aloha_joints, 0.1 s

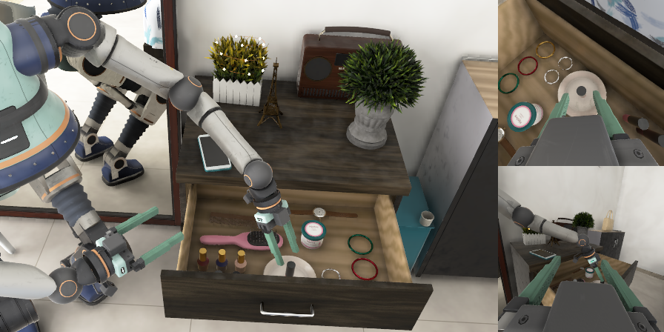R joints 71 12 -111 68 -144 -40 -143, 459 159 761, 2 100 1, 100 -2 0, 80. L joints 38 43 -45 57 53 -44 9, 593 424 562, 52 2 -85, 4 -100 0, 47. Torso joints 182. Camera 1044 -212 1572, -51 53 -68, 69 72 5
[0.670, 0.747, -0.781, 1.001, 0.918, -0.770, 0.151, 0.58, 1.232, 0.213, -1.946, 1.190, -2.509, -0.695, -2.495, 1.00, 0.182]

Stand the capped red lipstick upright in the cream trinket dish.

[0.669, 0.860, -0.786, 1.198, 0.925, -0.865, 0.251, 0.78, 1.232, 0.213, -1.945, 1.191, -2.508, -0.694, -2.496, 1.00, 0.182]
